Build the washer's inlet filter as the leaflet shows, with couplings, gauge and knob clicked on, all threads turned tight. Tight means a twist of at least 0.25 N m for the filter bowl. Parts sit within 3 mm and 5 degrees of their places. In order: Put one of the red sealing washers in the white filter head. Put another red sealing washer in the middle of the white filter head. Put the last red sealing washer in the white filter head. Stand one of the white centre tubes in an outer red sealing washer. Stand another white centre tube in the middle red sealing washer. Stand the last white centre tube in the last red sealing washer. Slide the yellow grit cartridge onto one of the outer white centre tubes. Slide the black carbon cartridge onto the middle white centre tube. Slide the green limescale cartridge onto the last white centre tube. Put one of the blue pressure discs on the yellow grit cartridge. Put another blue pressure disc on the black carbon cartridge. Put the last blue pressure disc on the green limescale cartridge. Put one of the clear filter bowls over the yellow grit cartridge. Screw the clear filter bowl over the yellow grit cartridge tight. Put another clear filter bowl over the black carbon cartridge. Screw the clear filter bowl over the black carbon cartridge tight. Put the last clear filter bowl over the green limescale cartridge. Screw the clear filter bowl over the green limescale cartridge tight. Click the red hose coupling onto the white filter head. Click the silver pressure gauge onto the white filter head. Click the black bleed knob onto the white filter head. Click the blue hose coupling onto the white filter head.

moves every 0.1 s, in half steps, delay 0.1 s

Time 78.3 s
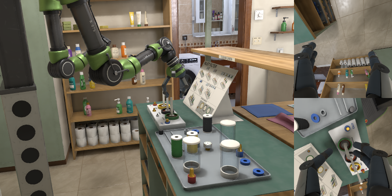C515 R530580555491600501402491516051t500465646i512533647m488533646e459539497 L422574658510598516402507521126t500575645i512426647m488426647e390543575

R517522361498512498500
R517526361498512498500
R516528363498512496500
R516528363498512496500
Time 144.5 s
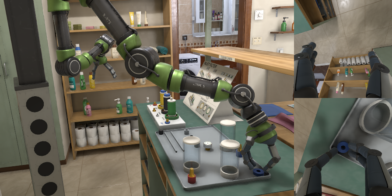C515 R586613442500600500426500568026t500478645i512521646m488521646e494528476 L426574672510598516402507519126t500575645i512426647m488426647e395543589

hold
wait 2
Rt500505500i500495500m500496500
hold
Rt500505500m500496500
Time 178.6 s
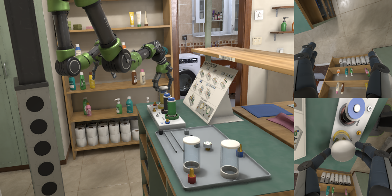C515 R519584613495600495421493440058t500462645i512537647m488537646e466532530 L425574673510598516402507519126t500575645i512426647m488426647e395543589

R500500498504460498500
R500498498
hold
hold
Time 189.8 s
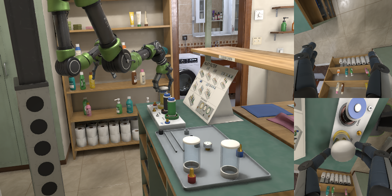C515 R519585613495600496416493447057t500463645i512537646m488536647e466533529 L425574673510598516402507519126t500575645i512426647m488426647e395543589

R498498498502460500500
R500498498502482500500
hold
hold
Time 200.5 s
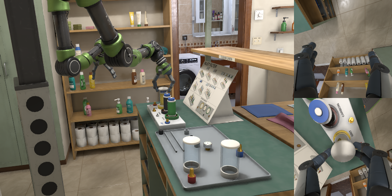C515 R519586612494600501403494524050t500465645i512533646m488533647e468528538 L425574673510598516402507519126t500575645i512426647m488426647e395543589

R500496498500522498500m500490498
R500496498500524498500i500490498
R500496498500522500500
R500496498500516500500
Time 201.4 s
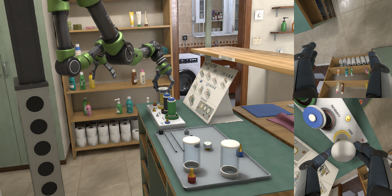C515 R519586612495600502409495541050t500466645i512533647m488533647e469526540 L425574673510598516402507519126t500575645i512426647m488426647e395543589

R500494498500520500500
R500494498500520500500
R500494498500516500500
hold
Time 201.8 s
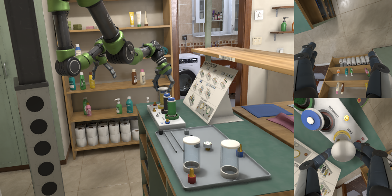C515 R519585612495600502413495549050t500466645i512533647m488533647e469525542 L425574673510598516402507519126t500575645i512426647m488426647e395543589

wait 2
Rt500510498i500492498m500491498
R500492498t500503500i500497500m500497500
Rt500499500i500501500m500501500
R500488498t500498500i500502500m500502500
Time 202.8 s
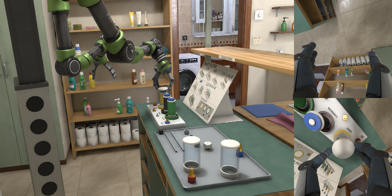C515 R520581612495600502415495552057t500463645i512537647m488537647e470524542 L425574673510598516402507519126t500575645i512426647m488426647e395543589

R479464398
R477480375500504500500
R477494363t500499500
R479500359498504500500
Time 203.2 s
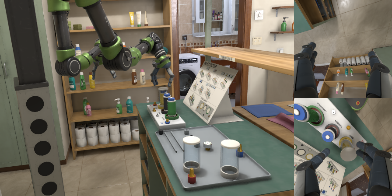C515 R517575599496600503415495553066t500458645i512541647m488541647e466532531 L425574673510598516402507519126t500575645i512426647m488426647e395543589

R481504360
R483506360498504500500
R487508360
R491508361500504500500
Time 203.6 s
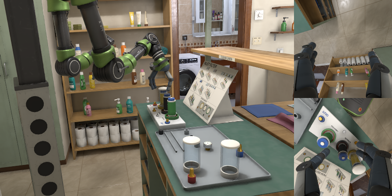C515 R514575578496600503416495555067t500458645i512541647m488541647e458540512 L425574673510598516402507519126t500575645i512426647m488426647e395543589

R493508361
R497508359498504500500
R499510359498504500500
R503510362
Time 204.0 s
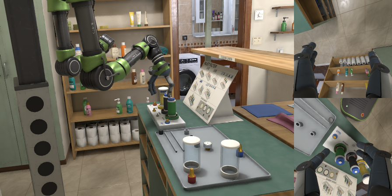C515 R513576555496600503417495556067t500458645i512541647m488541647e449543495 L425574673510598516402507519126t500575645i512426647m488426647e395543589

R505510362498504500500
R509510362498504498500
R511512362498504498500
R515512363500504498500
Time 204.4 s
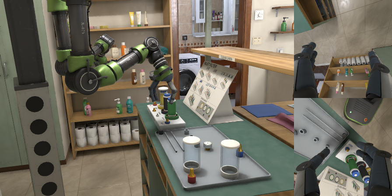C515 R514578529496600503419495558067t500458645i512542647m488541647e437543485 L425574672510598516402507519126t500575645i512426647m488426647e395543589

R519512363
R521510363498504498500
R523510364
R527510364498504498500
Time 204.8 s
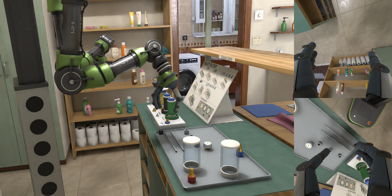C515 R517580506496600504420495560067t500458645i512542647m488541647e427541484 L425574672510598516402507519126t500575645i512426647m488426647e395543589

R531512364498504498500
R535512365
R539512365498504498500
R541510367
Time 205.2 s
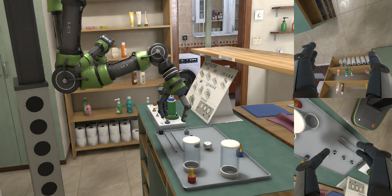C515 R522582486496600504421495561067t500458645i512542647m488541647e426541491 L425574672510598516402507519126t500575645i512426647m488426647e395543589

R542510373498504500500
R539508383
R533506403498502500500
R527504426498502498500
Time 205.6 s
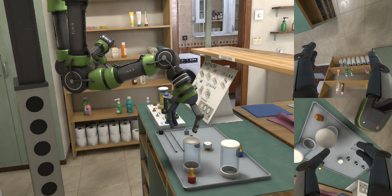C515 R528584464496600504423495563067t500458645i512542647m488541647e436543493 L425574672510598516402507519126t500575645i512426647m488426647e395543589

R516502455
hold
hold
hold
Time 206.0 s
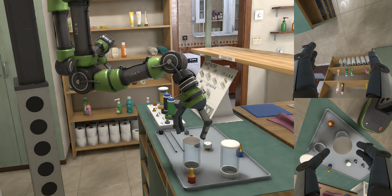C515 R533585452497600503423495564067t500458645i512542647m488541647e442543492 L426574672510598516402507519126t500575645i512426647m488426647e395543589

hold
hold
hold
R498500500
hold
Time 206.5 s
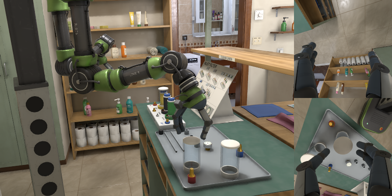C515 R533585452497600503423496564067t500458645i512542647m488541647e442543492 L426574672510598516402507519126t500575645i512426647m488426647e395543589

hold
R500502500
R500506500
R500510500
R498512500
R498512500
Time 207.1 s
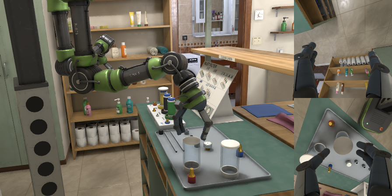C515 R533586452497600503423496564067t500458645i512542647m488541647e442543492 L426574672510598516402507519126t500575645i512426647m488426647e395543589

R498512500
R498512500
R498514500
R498514500
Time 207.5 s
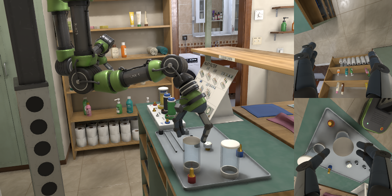C515 R533588452497600503423496564067t500458645i512542647m488541647e441543492 L426574672510598516402507519126t500575645i512426647m488426647e395543589

R498512500
R498512498
R498512498
R498514498
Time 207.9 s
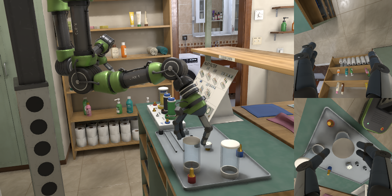C515 R533590453497600503423496564067t500458645i512542647m488541647e441543492 L426574672510598516402507519126t500575645i512426647m488426647e395543589

R498512500
R498510500
hold
hold
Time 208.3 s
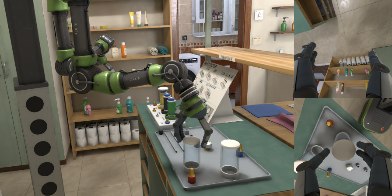C515 R533593452497600503423496564067t500458645i512542647m488541647e441543492 L426574672510598516402507519126t500575645i512426647m488426647e395543589

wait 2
Rt500505500i500495500m500495500
hold
Rt500505500
Rt500505500i500495500m500495500
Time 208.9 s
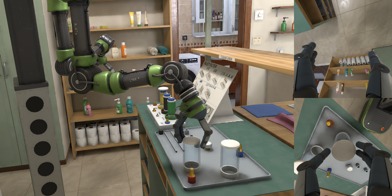C515 R533593452497600503423496564061t500461645i512539647m488538647e441543492 L426574672510598516402507519126t500575645i512426647m488426647e395543589

Rt500505500i500495500m500495500
Rt500505500i500495500m500494500
Rt500501500i500499500m500499500
Rt500506499i500496499m500496499
Rt500512497i500491498m500491498
Rt500516496i500487497m500487497
R498490504500498500500
R497472516500496500500t500516497i500487498m500487498
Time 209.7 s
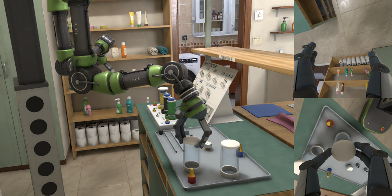C515 R533593452497600503423496564050t500467645i512534647m488533647e441543492 L426574672510598516402507519126t500575645i512426647m488426647e395543589

R494456540500488500500
R491446573500480500500
R491446602500472500500
R489448617500466498500
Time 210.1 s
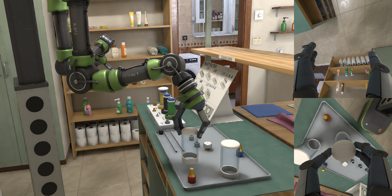C515 R533586460497600502418496558050t500467645i512534647m488533647e439543493 L426574672510598516402507519126t500575645i512426647m488426647e395543589

R488452625500464498500
R488454627500464500500
R488456629502464500500
R488458629502462500500
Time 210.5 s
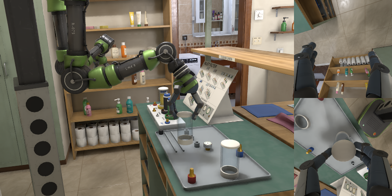C515 R531578482497600500408497540050t500467645i512534647m488533647e433543492 L425574672510598516402507519126t500575645i512426647m488426647e395543589

R488458631502462500500
R490460632502462500500
R490460632502462500500
R490460632502462500500
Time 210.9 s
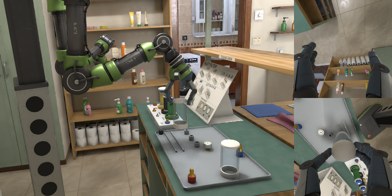C515 R530572504497600500402497519050t500467645i512534647m488533647e434543488 L426574672510598516402507519126t500575645i512426647m488426647e395543589

R488460631502462500500
R490460632502462500500
R488462631502462500500
R490464632502462502500
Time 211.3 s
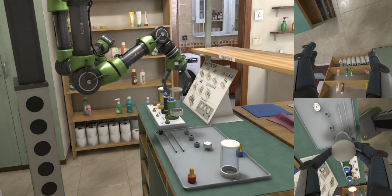C515 R528565526497600499400497497050t500467645i512534647m488533647e440543489 L426574672510598516402507519126t500575645i512426647m488426647e395543589

R490464634502462502500
R490464634502464502500
R488466633502464500500
R488468633502462500500
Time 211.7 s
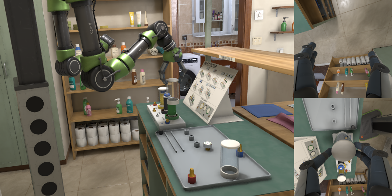C515 R526560548497600498403497475050t500467645i512534647m488533647e451543495 L426574672510598516402507519126t500575645i512426647m488426647e395543589

R488470633502462500500
R490472634502462500500
R490476630502462500500
R489484621502464502500
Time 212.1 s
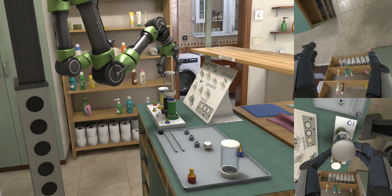C515 R525555571497600498411497454050t500467645i512534647m488533647e460541507 L425574673510598516402507519126t500575645i512426647m488426647e395543589

R490496604502470502500
R493510580502478500500
R495514550502486500500
R496510524502492500500
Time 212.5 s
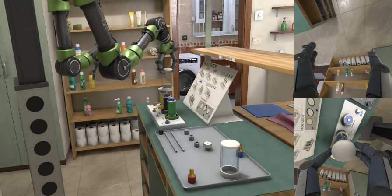C515 R524555589497600497420496440050t500467645i512534647m488533647e465538517 L425574673510598516402507519126t500575645i512426647m488426647e395543589

hold
hold
hold
hold
hold
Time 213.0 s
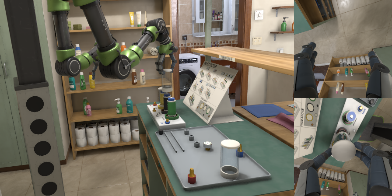C515 R523556591497600498422496438050t500467645i512534647m488533647e465537518 L425574673510598516402507519126t500575645i512426647m488426647e395543589

hold
R499498494
hold
hold
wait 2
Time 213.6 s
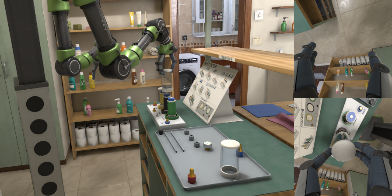C515 R523556590497600498422496438050t500467645i512534647m488533647e465537518 L425574673510598516402507519126t500575645i512426647m488426647e395543589

R498520498
R498542498
R498572498
R498588498
R498594498
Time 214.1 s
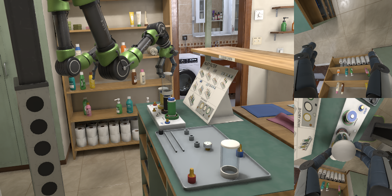C515 R523560591497600498422496438050t500467645i512534647m488533647e464538516 L425574673510598516402507519126t500575645i512426647m488426647e395543589

R498588498
R498574498
R498556496
R498534496
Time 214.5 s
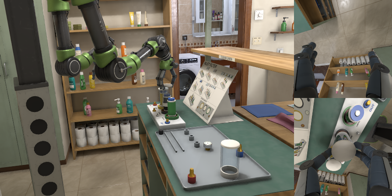C515 R523577591497600497422496438050t500467645i512534647m488533647e461539513 L425574673510598516402507519126t500575645i512426647m488426647e395543589

hold
hold
hold
hold
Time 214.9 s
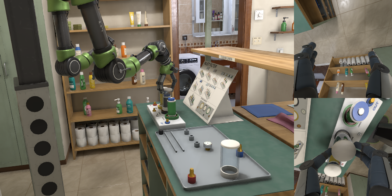C515 R523582590497600498422496438050t500467645i512534647m488533647e461540512 L425574673510598516402507519126t500575645i512426647m488426647e395543589

hold
R498502500
R498504500
R498506498
R500504498
hold
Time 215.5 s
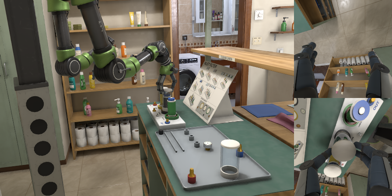C515 R523583591497600498421496438050t500467645i512534647m488533647e461540512 L425574673510598516402507519126t500575645i512426647m488426647e395543589

hold
hold
R500498496500536500500t500513497i500488497m500488497
R500498496500574500500t500511498i500489498
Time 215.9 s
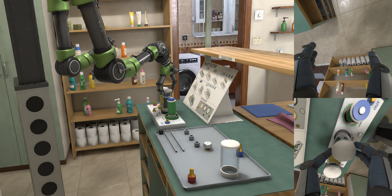C515 R523583591497600498421496438050t500467645i512534647m488534647e461540512 L425574673510598516402507519126t500575645i512426647m488426647e395543589

R500498496500608500500t500510498m500489498
R500498496500626500500i500491498m500490498
R500498496500636500500t500510498m500491498
R500498496500640498500
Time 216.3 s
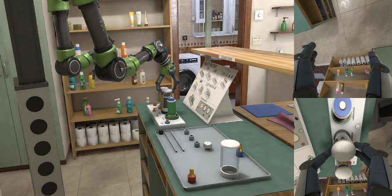C515 R523583590495600500401495486050t500466645i512534647m488533647e462538516 L425574673510598516402507519126t500575645i512426647m488426647e395543589

R500498496498640498500t500509499i500492499
R500498496498632500500m500492499
R500496496498594500500
hold
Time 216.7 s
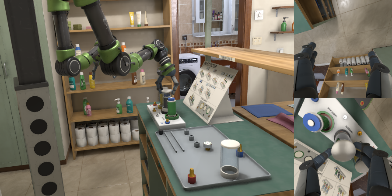C515 R523583590497600503421496562050t500466645i512534647m488533647e466534525 L425574673510598516402507519126t500575645i512426647m488426647e395543589

R500498496500518500500
hold
hold
hold
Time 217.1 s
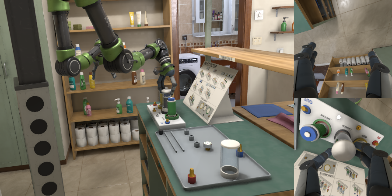C515 R523583590498600503437496577050t500467645i512534647m488534647e468533528 L425574673510598516402507519126t500575645i512426647m488426647e395543589

R500498498500512500500t500504499i500496499m500496499
R500498498500514500500t500499500i500499500m500499500
R500498498502476502500t500498500i500501500m500501500
R500498498502424502500t500497500i500503500m500503500
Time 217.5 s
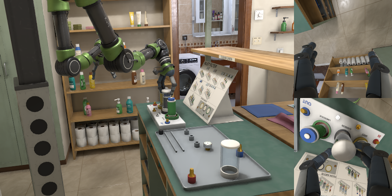C515 R523583590498600503440496580052t500465645i512535647m488535647e468532529 L425574673510598516402507519126t500575645i512426647m488426647e395543589

R500498498502384500500
R498498498500366498500
R498498498500362498500
R498498500500360498500t500499500i500499500
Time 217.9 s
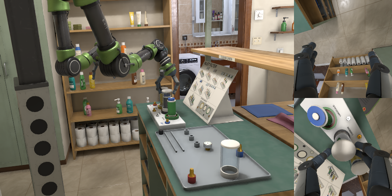C515 R523583590495600501404495528057t500463645i512538647m488537647e465536522 L425574673510598516402507519126t500575645i512426647m488426647e395543589

R498500500502360498500
R500500500502366498500t500499500
R500498500504392498500
R500498500504424498500
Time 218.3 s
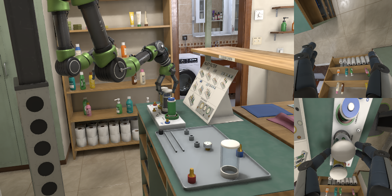C515 R523583590495600497413494451058t500463645i512537647m488537647e461539514 L425574673510598516402507519126t500575645i512426647m488426647e395543589

R500498498504458498500
hold
R498498498
hold
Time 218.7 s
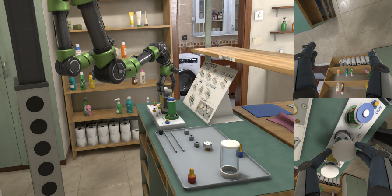C515 R523583591497600498428496430058t500462645i512537647m488537647e461540511 L425574673510598516402507519126t500575645i512426647m488426647e395543589

hold
R498500496500540502500t500505500i500495500m500495500
R498500496498582502500
R500500496498618500500t500505500i500495500m500495500
R500498498498632498500t500501500i500499500m500499500
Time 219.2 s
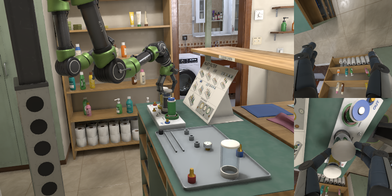C515 R523583590495600498417495445053t500465645i512534647m488535647e461540512 L425574673510598516402507519126t500575645i512426647m488426647e395543589

R500498496500638498500t500504499i500497499m500497499
R500498496500638498500t500508499i500495499m500495499
R500498496500640498500t500510498i500493498m500493498
R500498496498632498500i500493499
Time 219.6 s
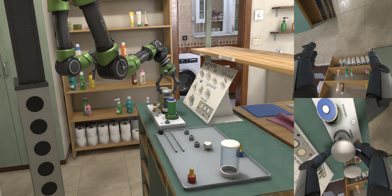C515 R523584590495600502402495520052t500465645i512534647m488534647e463537520 L425574673510598516402507519126t500575645i512426647m488426647e395543589

R500498496498594498500m500493499
R500496496498550500500
Ri500492499
hold
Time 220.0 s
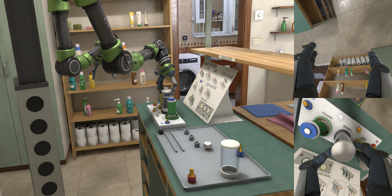C515 R523584590498600503430496572051t500466645i512534647m488534646e467533527 L425574673510598516402507519126t500575645i512426647m488426647e395543589

R500498498500502500500
hold
hold
hold
R500496498500512500500t500504500i500496500m500496500
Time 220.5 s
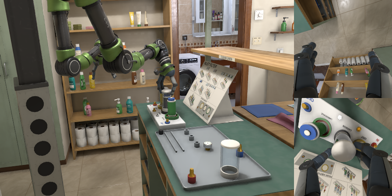C515 R523584590497600503432496573051t500466645i512534647m488534647e468533527 L425574673510598516402507519126t500575645i512426647m488426647e395543589

R500496498500514500500t500501500i500500501m500500501
R500498498500474500500t500499500i500502500m500502500
R500498498500422500500t500497500i500503500m500503500
R500500498500384500500
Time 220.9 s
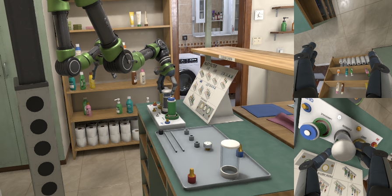C515 R523583590497600503433496574053t500465645i512535647m488535647e468533528 L425574673510598516402507519126t500575645i512426647m488426647e395543589

R500498498500368498500
R498498498502362498500
R498498500502362498500
R498498500502364498500
